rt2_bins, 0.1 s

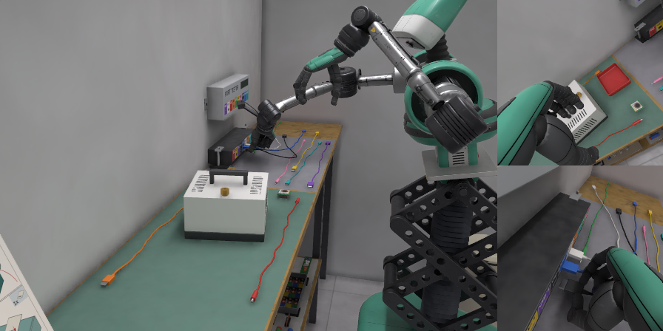R 656 -89 29, 38 -1 -93, -1 -100 1, 7, tips 18 31 107, 18 61 109, 6 45 63, -10 43 56, -22 42 51. L 373 332 308, 0 0 -100, -100 0 0, 61, tips 15 -9 125, 21 -85 126, 4 -85 125, -12 -86 122, -27 -87 110. Base. Camera 218 1621 538, 24 -92 -30, -97 -26 1

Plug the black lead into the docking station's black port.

0 130 128 128 130 127 131 255 128 128 128 128 128 128 128 128 128 128 128 128 128 128 128 128 128 128 128 128 128 94 128 128 128 128 128 128 128 128 128 128 128 128 128 128 128 128 128 128
